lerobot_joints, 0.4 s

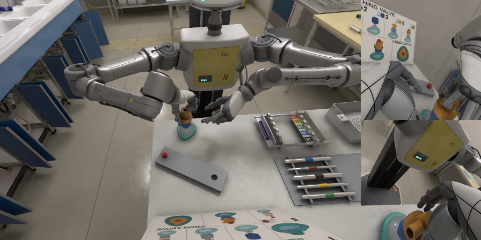R joints 77 75 -64 116 -45 79 95, 403 -165 952, 10 10 -99, -75 66 -1, 72, tips 11 6 134, 26 93 135, 6 94 136, -11 43 69. L joints 86 57 -66 132 -124 38 -60, 428 -87 977, -24 -81 -54, -96 28 0, 35, tips 13 -15 134, 16 -87 136, 6 -47 80, -11 -43 71. Torso joints 545. Camera 924 -185 1490, -68 0 -73, 5 100 -6
{"right_j1.pos": 77.4, "right_j2.pos": 74.5, "right_j3.pos": -64.2, "right_j4.pos": 116.3, "right_j5.pos": -45.3, "right_j6.pos": 78.5, "right_j7.pos": 94.8, "right_grip.pos": 69, "right_thumb_x.pos": 11.2, "right_thumb_y.pos": 5.7, "right_thumb_z.pos": 134.0, "right_index_x.pos": 26.2, "right_index_y.pos": 93.2, "right_index_z.pos": 135.4, "right_middle_x.pos": 6.3, "right_middle_y.pos": 93.9, "right_middle_z.pos": 135.6, "right_ring_x.pos": -10.7, "right_ring_y.pos": 43.3, "right_ring_z.pos": 69.0, "left_j1.pos": 85.8, "left_j2.pos": 56.5, "left_j3.pos": -65.8, "left_j4.pos": 131.8, "left_j5.pos": -124.0, "left_j6.pos": 38.5, "left_j7.pos": -59.5, "left_grip.pos": 34, "left_thumb_x.pos": 12.8, "left_thumb_y.pos": -15.4, "left_thumb_z.pos": 133.9, "left_index_x.pos": 16.3, "left_index_y.pos": -86.6, "left_index_z.pos": 135.6, "left_middle_x.pos": 6.5, "left_middle_y.pos": -47.1, "left_middle_z.pos": 80.5, "left_ring_x.pos": -11.2, "left_ring_y.pos": -43.5, "left_ring_z.pos": 71.5, "t1.pos": 545.2}

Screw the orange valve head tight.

{"right_j1.pos": 77.4, "right_j2.pos": 74.5, "right_j3.pos": -64.2, "right_j4.pos": 116.3, "right_j5.pos": -45.3, "right_j6.pos": 78.5, "right_j7.pos": 94.7, "right_grip.pos": 67, "right_thumb_x.pos": 11.1, "right_thumb_y.pos": 8.2, "right_thumb_z.pos": 134.0, "right_index_x.pos": 25.2, "right_index_y.pos": 93.2, "right_index_z.pos": 135.5, "right_middle_x.pos": 6.2, "right_middle_y.pos": 94.3, "right_middle_z.pos": 135.6, "right_ring_x.pos": -10.7, "right_ring_y.pos": 43.1, "right_ring_z.pos": 70.8, "left_j1.pos": 85.2, "left_j2.pos": 55.2, "left_j3.pos": -65.6, "left_j4.pos": 131.8, "left_j5.pos": -125.5, "left_j6.pos": 39.5, "left_j7.pos": -58.7, "left_grip.pos": 34, "left_thumb_x.pos": 13.1, "left_thumb_y.pos": -15.3, "left_thumb_z.pos": 133.9, "left_index_x.pos": 16.3, "left_index_y.pos": -86.9, "left_index_z.pos": 135.6, "left_middle_x.pos": 6.5, "left_middle_y.pos": -47.2, "left_middle_z.pos": 80.6, "left_ring_x.pos": -11.2, "left_ring_y.pos": -43.4, "left_ring_z.pos": 70.9, "t1.pos": 545.2}
